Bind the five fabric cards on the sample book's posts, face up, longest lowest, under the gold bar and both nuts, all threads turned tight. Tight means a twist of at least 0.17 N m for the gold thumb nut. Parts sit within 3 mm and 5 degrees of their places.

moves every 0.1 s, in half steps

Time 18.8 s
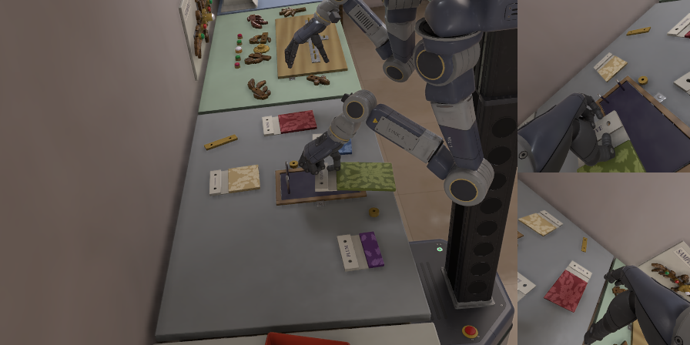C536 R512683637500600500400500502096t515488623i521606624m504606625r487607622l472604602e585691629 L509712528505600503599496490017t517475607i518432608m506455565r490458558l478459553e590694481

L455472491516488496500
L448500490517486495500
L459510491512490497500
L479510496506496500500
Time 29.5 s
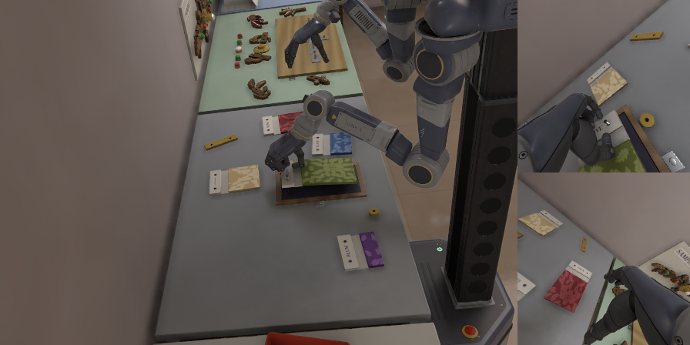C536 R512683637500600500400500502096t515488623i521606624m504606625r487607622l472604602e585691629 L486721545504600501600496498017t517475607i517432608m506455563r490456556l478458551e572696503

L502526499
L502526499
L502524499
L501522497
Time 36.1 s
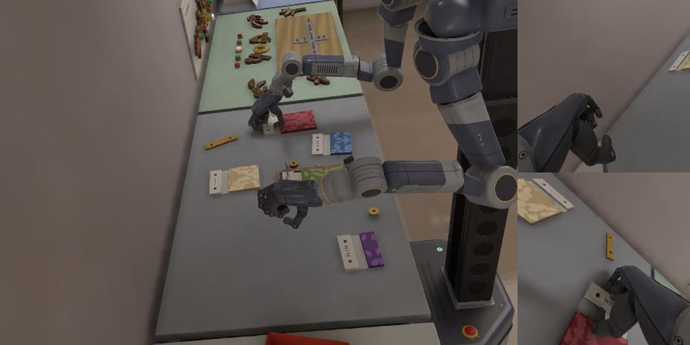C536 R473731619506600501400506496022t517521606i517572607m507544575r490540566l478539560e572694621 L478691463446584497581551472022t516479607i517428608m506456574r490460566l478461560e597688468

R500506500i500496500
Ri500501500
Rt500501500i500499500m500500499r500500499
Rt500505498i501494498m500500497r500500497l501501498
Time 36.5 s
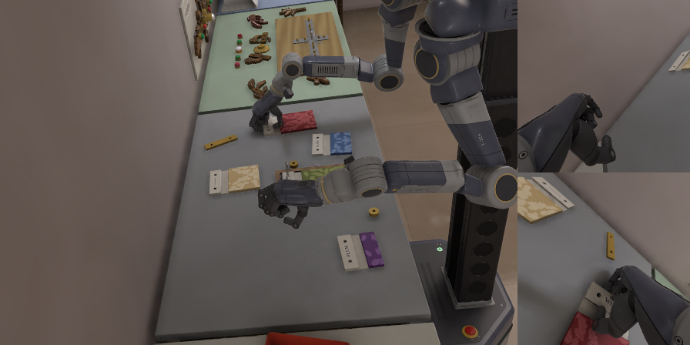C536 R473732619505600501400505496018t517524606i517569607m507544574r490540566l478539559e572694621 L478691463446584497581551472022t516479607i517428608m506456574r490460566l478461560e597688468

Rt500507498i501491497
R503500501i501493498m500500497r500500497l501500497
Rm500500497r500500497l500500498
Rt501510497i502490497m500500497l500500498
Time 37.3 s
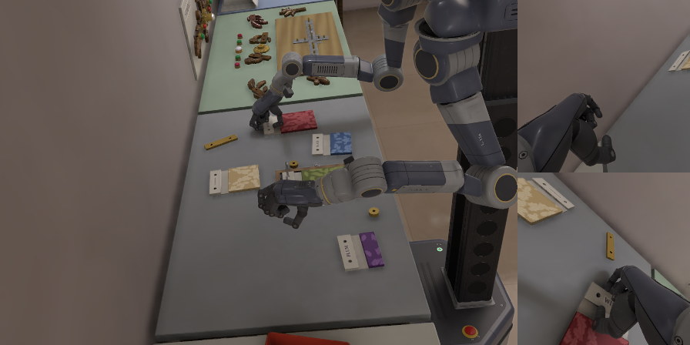C536 R473730619506600501400506496017t517524607i517568607m507544566r490541559l479541554e572694621 L478691463446584497581551472022t516479607i517428608m506456574r490460566l478461560e597688468

R503448497t501511496m500500497r500501497l500500498e490492522
R506430489 L503498501
R516434465498502501500m500501498r500501498l500501498
R527448434496502500500
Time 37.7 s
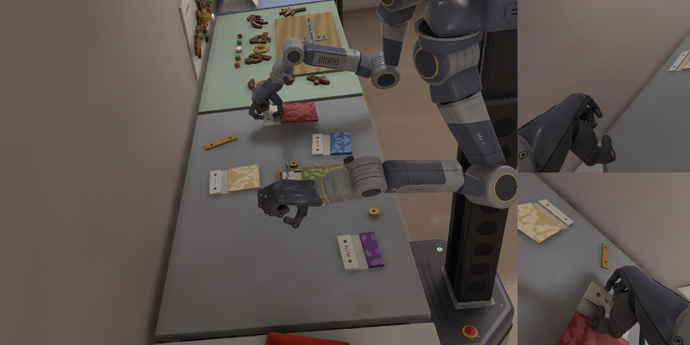C536 R475717613505600500400505496017t518524607i517568607m507545564r490541556l478541552e571693624 L478691463446584497581551472022t516479607i517428608m506456574r490460566l478461560e597688468

R536468415495502498500
R540482405495502498500m500500499r500502499
R541488402495504498500
R541490402493504499500e514508470
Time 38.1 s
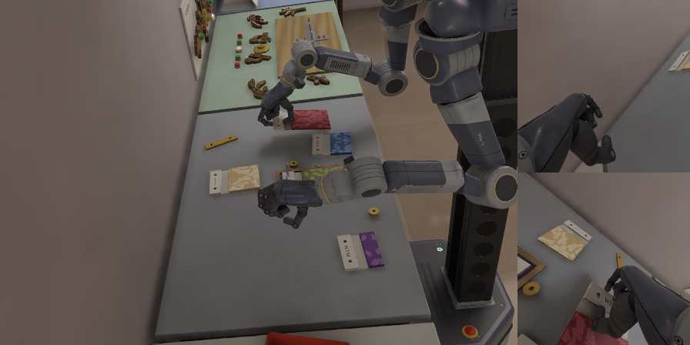C536 R483713595506600496400506498017t518524607i517568607m507545563r490543556l478542551e573695616 L478691463446584497581551472022t516479607i517428608m506456574r490460566l478461560e597688468

R541490402493502499500
R541488402495502498500
R541490402495502498500
R540494405495502498500
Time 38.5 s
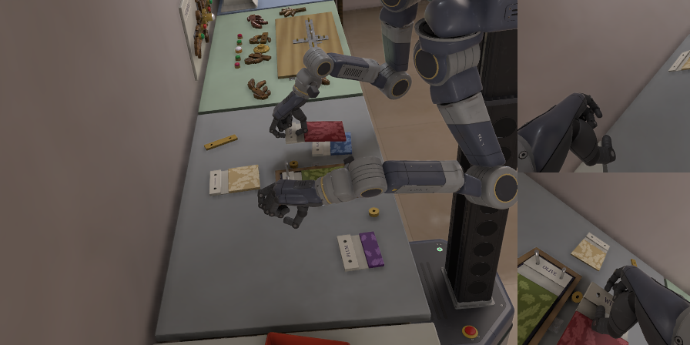C536 R493711570507599491400507500017t518524607i517568607m507545563r490543556l478542551e574696612 L478691463446584497581551472022t516479607i517428608m506456574r490460566l478461560e597688468

R538498410495502498500
R534500422496502500500
R526502443
R516502465497500499500
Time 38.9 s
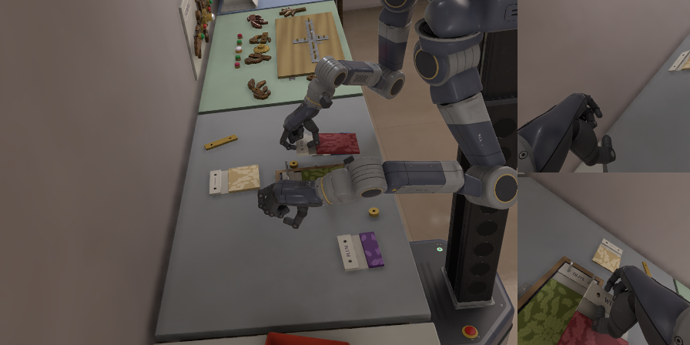C536 R499711556507599489400507501017t518524607i517568607m507545563r490543556l478542551e569696612 L478691463446584497581551472022t516479607i517428608m506456574r490460566l478461560e597688468

R507500486
hold
hold
hold
hold
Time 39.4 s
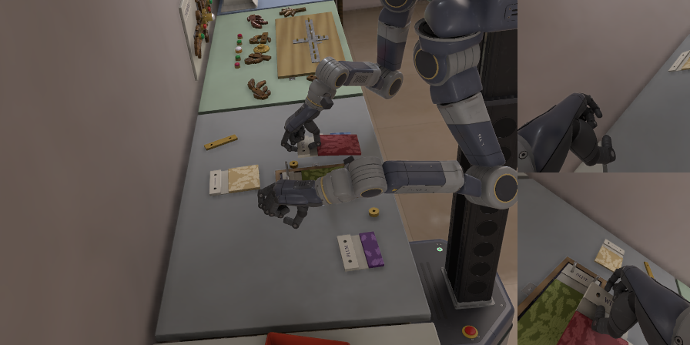C536 R499711554508599488400508501017t518524607i517568607m507545563r490543556l478542551e568695612 L478691463446584497581551472022t516479607i517428608m506456574r490460566l478461560e597688468

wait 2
R498500496t499512495
R493502488
R481502475503498501500
R472502464
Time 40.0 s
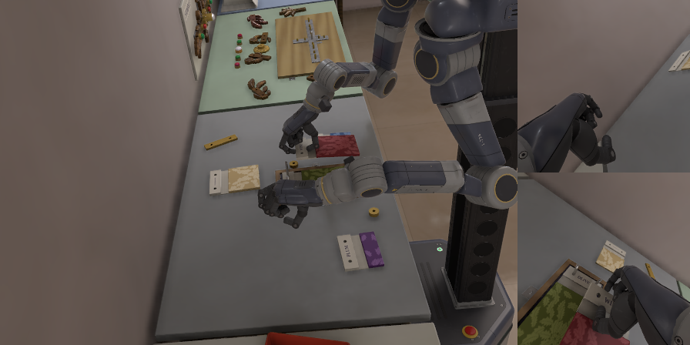C536 R498712552508599489400508501017t517525607i517568608m507545563r490543556l478542551e561694614 L478691463446584497581551472022t516479607i517428608m506456574r490460566l478461560e597688468

R468504455502498499500e414474502
R466504449502498499500
R464502452
R469502459501498502500
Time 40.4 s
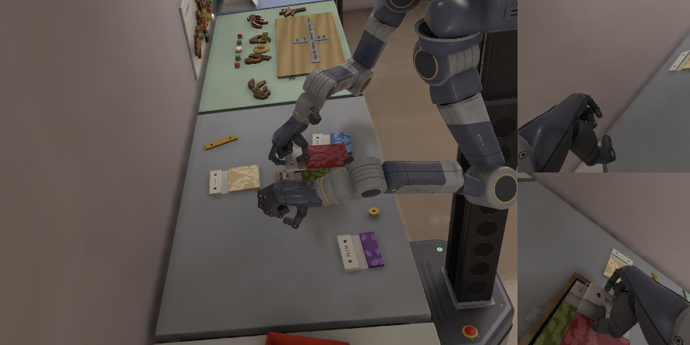C536 R489713541508599491400508499017t517525607i517568608m507545563r490543556l478542551e544688612 L478691463446584497581551472022t516479607i517428608m506456574r490460566l478461560e597688468

R481500471
R490498482500500500500
hold
R500500500
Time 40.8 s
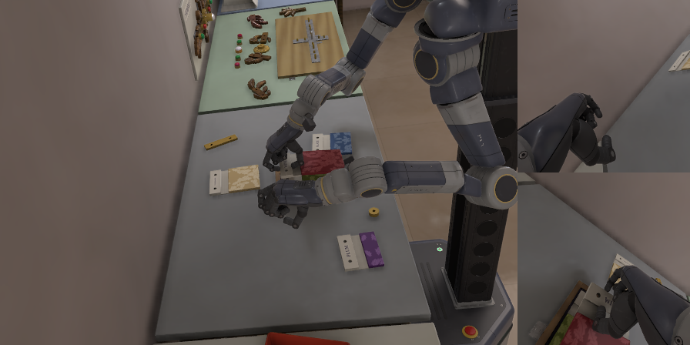C536 R486713536508599492400508499017t517525607i517568608m507545563r490543556l478542551e539686609 L478691463446584497581551472022t516479607i517428608m506456574r490460566l478461560e597688468

hold
hold
R503502501500504504500
R503504501500506504500
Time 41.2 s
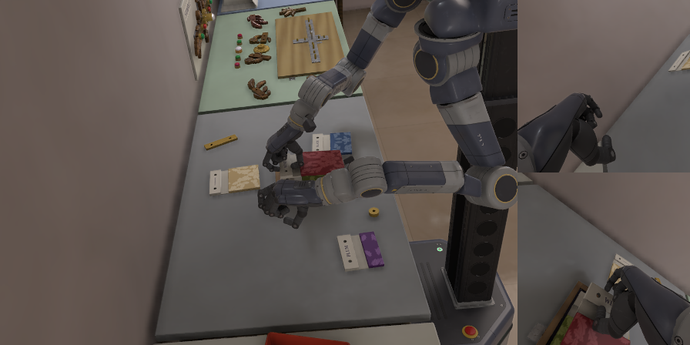C536 R486714536507599491400507501017t517525607i517568608m507545563r490543556l478542551e539686609 L478691463446584497581551472022t516479607i517428608m506456574r490460566l478461560e597688468

R504504500499504503500
R503504501
R503504501
R503502503
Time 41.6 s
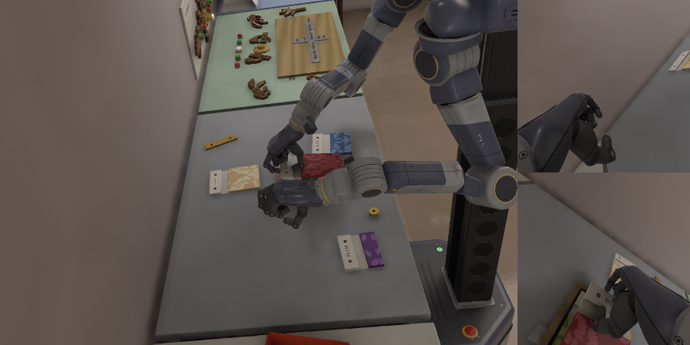C536 R486714535506599491400506502017t517525607i517568608m507545563r490543556l478542551e540687609 L478691463446584497581551472022t516479607i517428608m506456574r490460566l478461560e597688468

hold
R502498504
R499498503
R498500501498502501500
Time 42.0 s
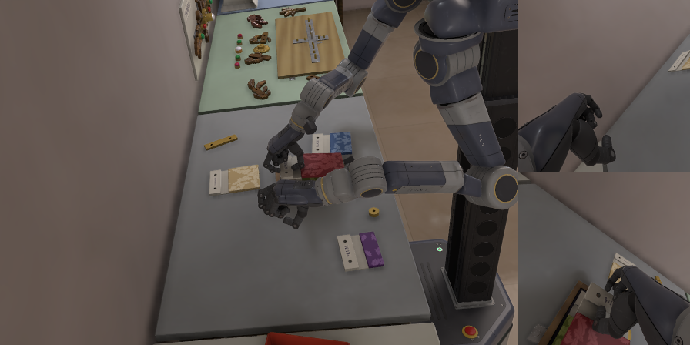C536 R486715536506599491400506502017t517525607i517568608m507545563r490543556l478542551e540687609 L478691463446584497581551472022t516479607i517428608m506456574r490460566l478461560e597688468

R500500500t502511496
hold
R504500500
R503500501503498501500
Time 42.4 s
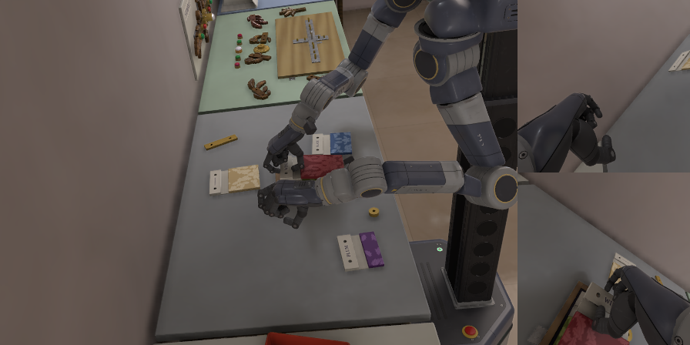C536 R486715536505599490400506503017t518525607i517568608m507545563r490543556l478542551e541687609 L478691463446584497581551472022t516479607i517428608m506456574r490460566l478461560e597688468

R503502501504498500500
R503504501506500500500
R503506501509502501500
R501506502509500501500
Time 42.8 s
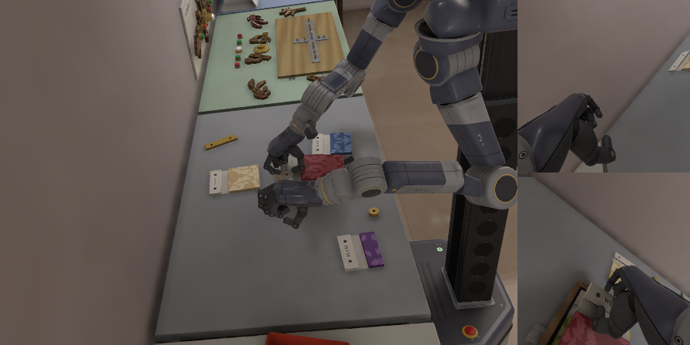C536 R486716536505600495400505503017t518524607i517568608m507545563r490543556l478542551e539686607 L478691463446584497581551472022t516479607i517428608m506456574r490460566l478461560e597688468

R501504502506500500500
hold
hold
R503508501
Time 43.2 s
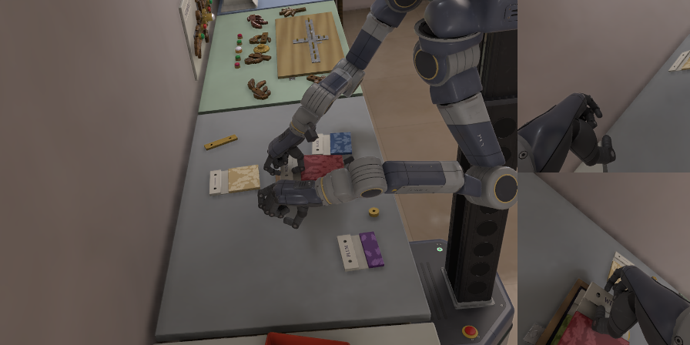C536 R486717536505600498400506503017t518524607i517568608m507545563r490543556l478542551e538686607 L478691463446584497581551472022t516479607i517428608m506456574r490460566l478461560e597688468

R503518501
R503524501
R501526502
R503528501e507502506
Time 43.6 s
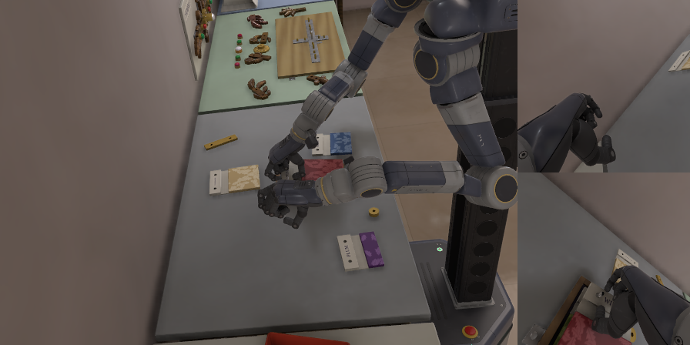C536 R486722536506600498400506503017t518524607i517568608m507545563r490543556l478542551e540687607 L478691463446584497581551472022t516479607i517428608m506456574r490460566l478461560e597688468

R503526501
R501524502
R503520501t500509497i501492497
R503516503t500503499i500497499
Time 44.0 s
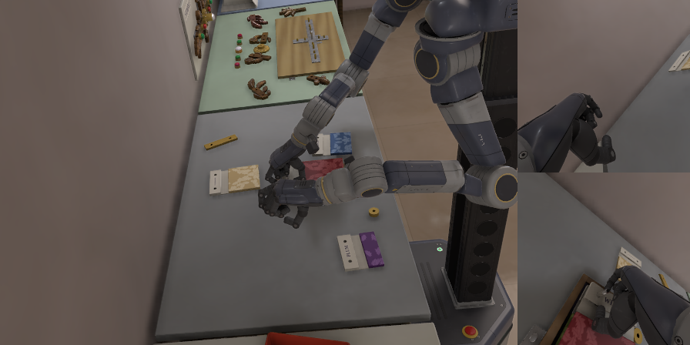C536 R486726536505600498400505503017t518524606i517568607m507545563r490543556l478542551e541687607 L478691463446584497581551472022t516479607i517428608m506456574r490460566l478461560e597688468

R503518503t500499500i500500501
Rt500497501i500502501
Rt500496501i500503500
Ri500503500
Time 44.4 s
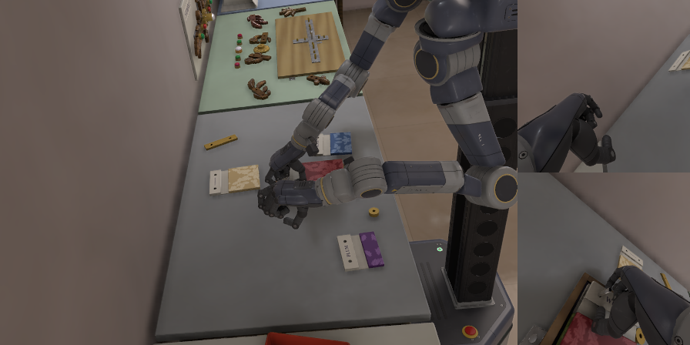C536 R486727536506600498400506503021t518522606i517571608m507545563r490543555l478542551e542687607 L478691463446584497581551472022t516479607i517428608m506456574r490460566l478461560e597688468

Rt500497501
hold
Rt500497502
R503502501
R503496501
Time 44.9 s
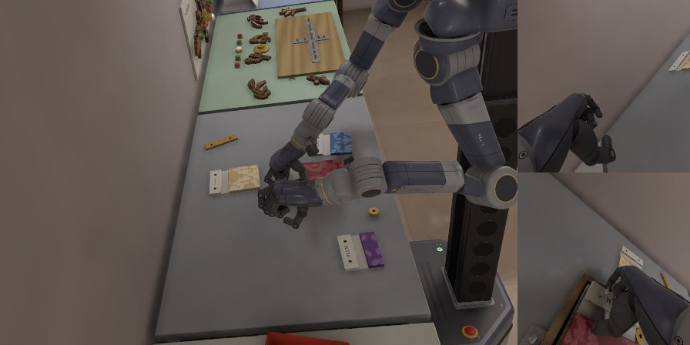C536 R486727536506600498400506503023t518521606i517572608m507545563r490543555l478542551e542687607 L478691463446584497581551472022t516479607i517428608m506456574r490460566l478461560e597688468

R505488502
R503482503
R501480502t499500500m500500502r500499501l500499501
Rt499502499m500499506r500499502l500500503
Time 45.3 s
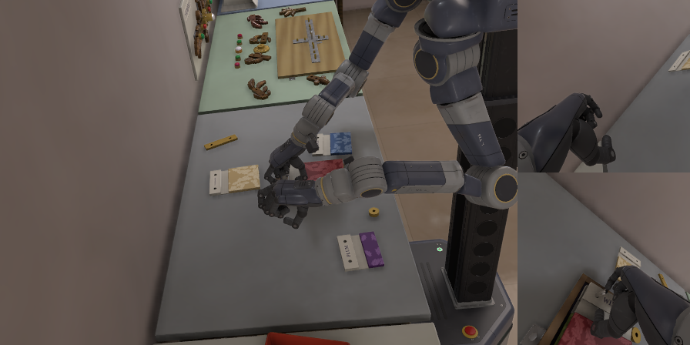C536 R486725536506600498400506503025t518519608i517572608m507545563r490543556l478542551e541687607 L478691463446584497581551472022t516479607i517428608m506456574r490460566l478461560e597688468

R503494501i499500500r500498506l500499504
Rm500500506r500499504l501497504
Rm500500506r500498506l501498505
Rr500499505
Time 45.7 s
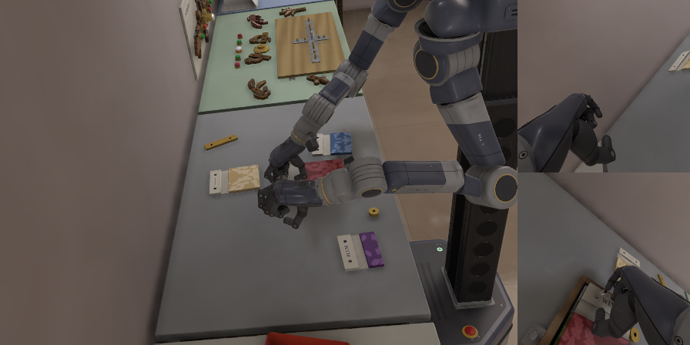C536 R486724536506600498400506503022t517521607i517572608m507544570r490541561l478539556e541687607 L478691463446584497581551472022t516479607i517428608m506456574r490460566l478461560e597688468

R501490502
R503482503l500500502
R514484507m500500501r500500501
R523492512
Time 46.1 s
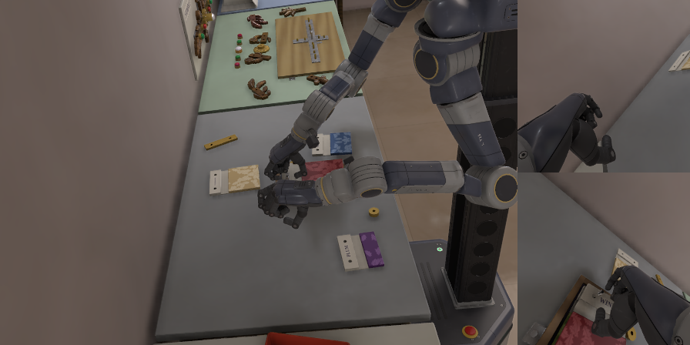C536 R487721536505600498400506503022t517521607i517572608m507544574r490540565l478539559e541687608 L478691463446584497581551472022t516479607i517428608m506456574r490460566l478461560e597688468

R517502510
R509510505
R503514503
R503514501
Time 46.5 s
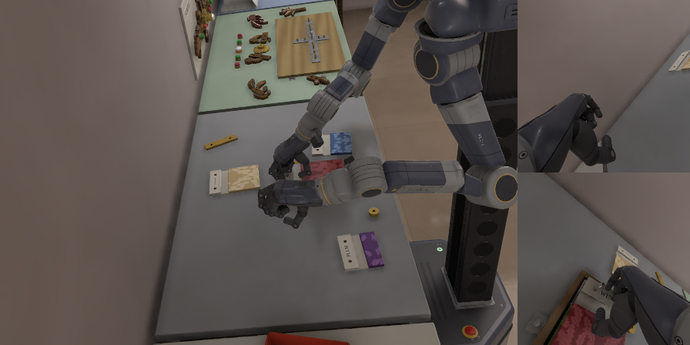C536 R489723537505600498400506503022t517521607i517572608m507544574r490540566l478539560e544688608 L478691463446584497581551472022t516479607i517428608m506456574r490460566l478461560e597688468

R501514502
R503514501
Rl501500500
Ri500501500
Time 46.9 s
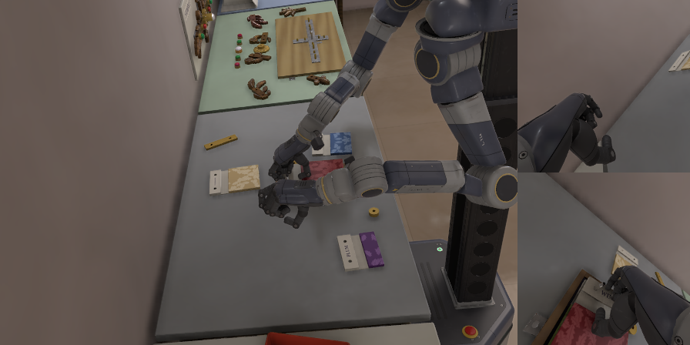C536 R489724538504600499400504503022t517521607i517572608m507544574r490540566l478539559e544688608 L478691463446584497581551472022t516479607i517428608m506456574r490460566l478461560e597688468

hold
hold
R504504500l500500501e499500507
R504496498
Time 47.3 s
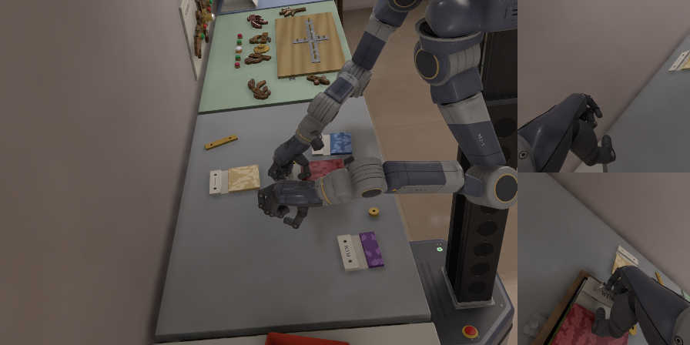C536 R489724537505600500400505503022t517521607i517573608m507544574r490540566l479539559e543688608 L478691463446584497581551472022t516479607i517428608m506456574r490460566l478461560e597688468

R503494492l500501501
R503492488
R502498490
R501506497
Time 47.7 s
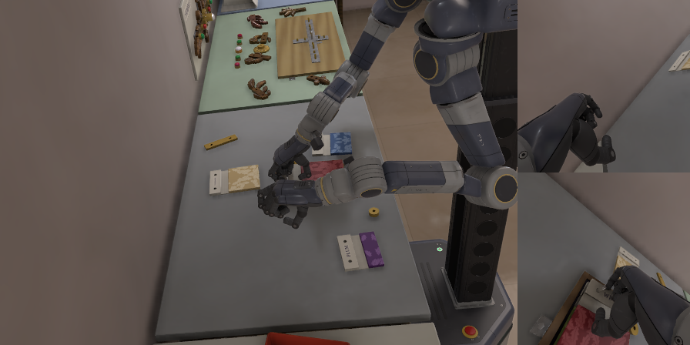C536 R489723535506600498400506503022t517521607i517573608m507544574r490540566l479540560e542688607 L478691463446584497581551472022t516479607i517428608m506456574r490460566l478461560e597688468

R502510499l500499500
R501510502
R503512501
R503512503
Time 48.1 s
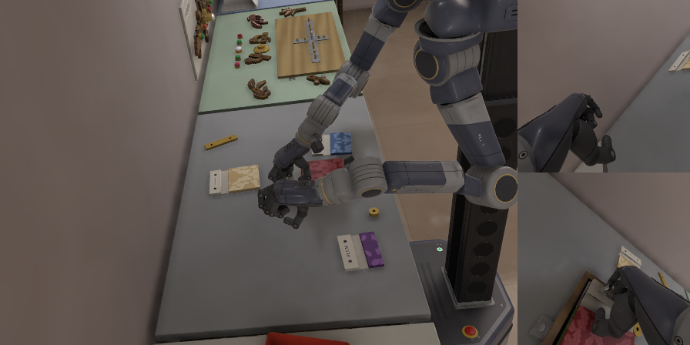C536 R489725535505600499400505503022t517521607i517573607m507544574r490540566l479539560e542688607 L478691463446584497581551472022t516479607i517428608m506456574r490460566l478461560e597688468

hold
Ri500500501l500500499
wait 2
R503500501t500502500i500499501
R501494502t500507498i500495499m500500498r500500498l500501499
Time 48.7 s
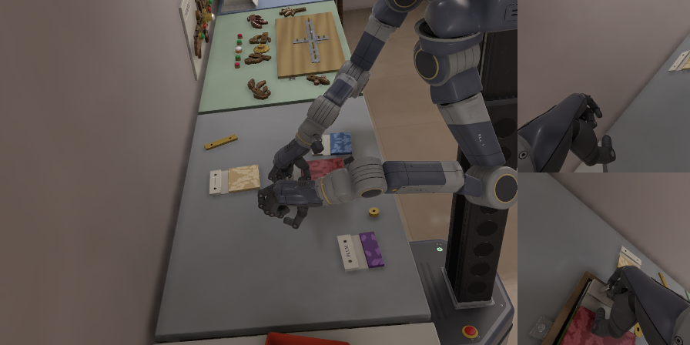C536 R489725535505600498400505503022t517521606i517572607m507544574r490540566l479539559e542688607 L478691463446584497581551472022t516479607i517428608m506456574r490460566l478461560e597688468

R496488502499498503500t500511497i501491497m500500497r500500497l501500497
R492484501500498506500t501511497i502490496m500500497l501501497
R491488499503498507500t501508498i501493498m500500497r500500497
Rt500494502i499505503m500500502r500500502l500500502
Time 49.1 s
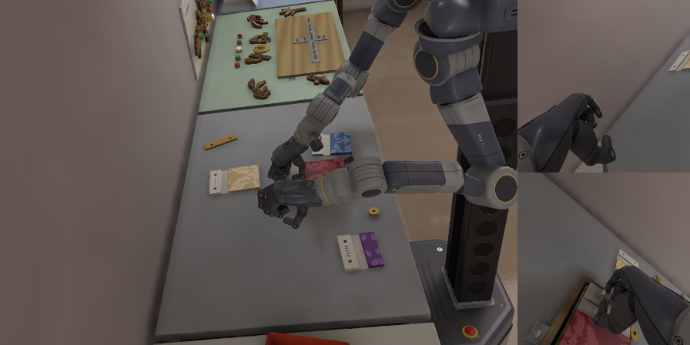C536 R487723535502600500400502502005t517533603i518562604m507544571r491540562l479540556e541687607 L478691463446584497581551472022t516479607i517428608m506456574r490460566l478461560e597688468

Rl500499503
Rt500494503i500502503m499500504r499500504l500499503
R500500500t500502501i500496501
R498500494499500503500m500500501
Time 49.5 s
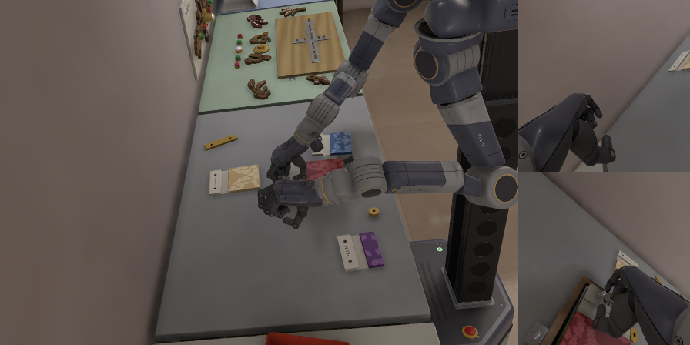C536 R487723535502600500400502501013t517527607i518566608m506544574r490540566l479539559e541687607 L478691463446584497581551472022t516479607i517428608m506456574r490460566l478461560e597688468

R499500492500500504500t500505500i500496500
R501502491
R502506495i500498500
R502508499t500499500
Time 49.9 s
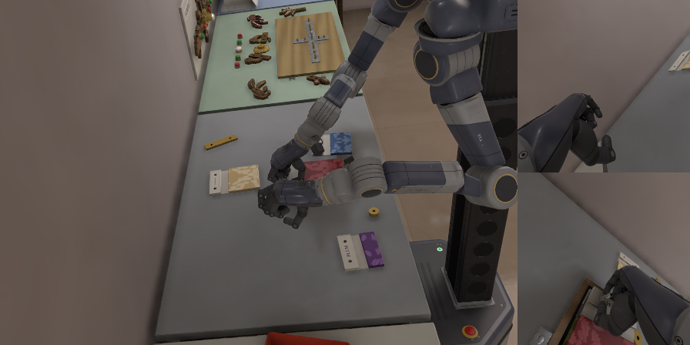C536 R486724533500600500400500501006t517532607i518562608m506544574r490540566l479539559e540687606 L478691463446584497581551472022t516479607i517428608m506456574r490460566l478461560e597688468

R501510502t501501498i501496498m500500499r500500499l500500499
R501510502t500501500i500499500m499500500r501500500l500501500
R503510501t501504498i501496498m500500499r500500499l500500499
R503510503t500501500i500502501m500500501r500500501l500500501
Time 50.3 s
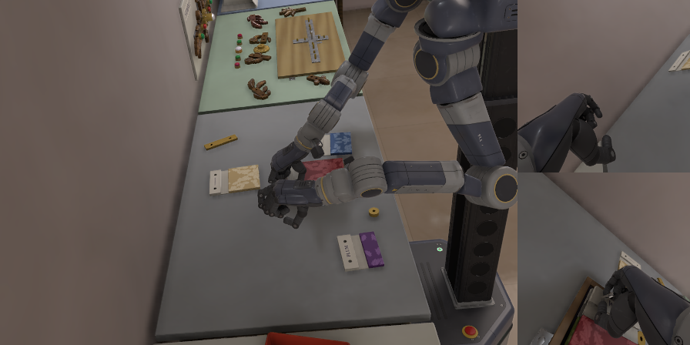C536 R486726533500600500400500501004t518533606i518560607m506543574r490540566l479539559e541687606 L478691463446584497581551472022t516479607i517428608m506456574r490460566l478461560e597688468

Rt500500501
Ri499503502
hold
Rt499498502i499503502
Rt499495503i498505503r500500499
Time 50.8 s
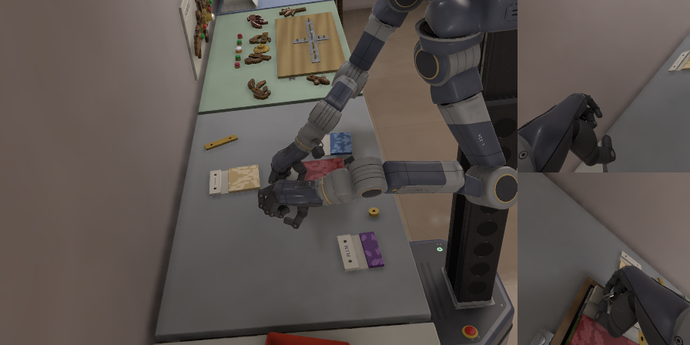C536 R486726533499600499400499501002t518534605i518560606m506543575r490540567l478539560e541687606 L478691463446584497581551472022t516479607i517428608m506456574r490460566l478461560e597688468

R502500504t499494503i498507503
R502490504t499493503i498507503
R503476503i499506502
R503460501t500498500i499502500
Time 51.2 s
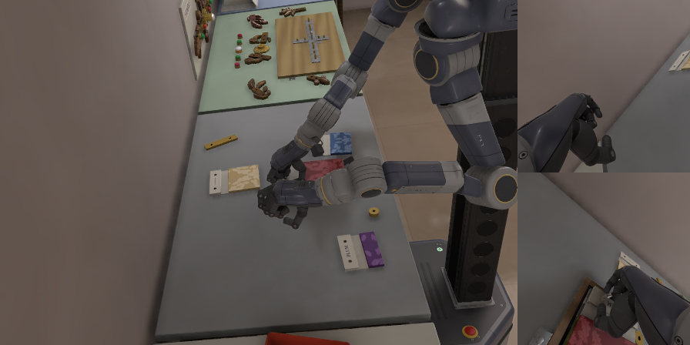C536 R486724533500600500400500501011t517529608i517566609m506543575r490540566l478539560e540687606 L478691463446584497581551472022t516479607i517428608m506456574r490460566l478461560e597688468

R502458510t501502499i501498499
R502466525i501497498
R503480538e510504524
R503492544t500501499i500498499
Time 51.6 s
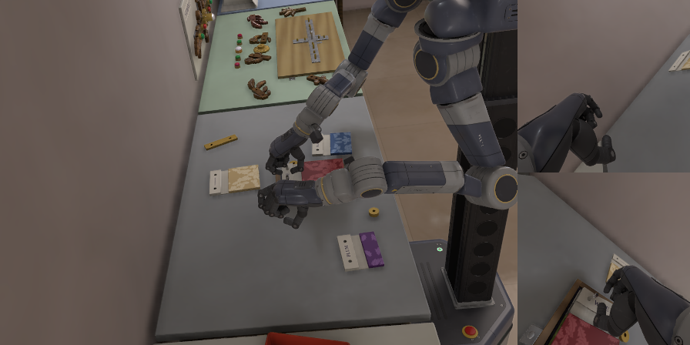C536 R486716537500600500400500501009t518530607i518565608m506543575r490540566l478539560e541687608 L478691463446584497581551472022t516479607i517428608m506456574r490460566l478461560e597688468

R501498548
R501500549
R503500542
R504500531
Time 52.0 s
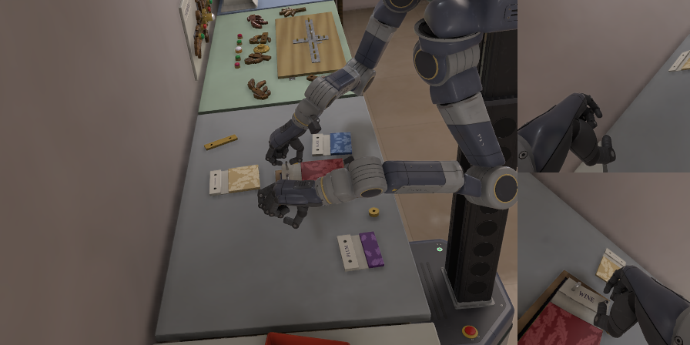C536 R486716547500600500400500501008t517530606i518564608m506543575r490540566l478539560e548690614 L478691463446584497581551472022t516479607i517428608m506456574r490460566l478461560e597688468

R503500516
R500500506
hold
hold
